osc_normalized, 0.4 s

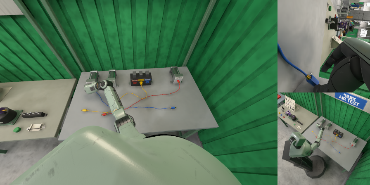R 210 760 58, 24 79 -57, -96 29 0, 22, tips 19 28 149, 20 84 150, 7 53 90, -13 48 80. Base. Head 43 54. Camera 84 51 790, 42 40 -81, 68 -73 0

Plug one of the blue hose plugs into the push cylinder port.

[0.002, -0.006, -0.108, 0.000, 0.000, 0.000, 0.62, 0.000, 0.000, 0.000, 0.000, 0.000, 0.000, 0.000, 0.000, 0.000, 0.000, 0.000, 0.000, 0.000, 0.000, 0.000, 0.000, 0.000]
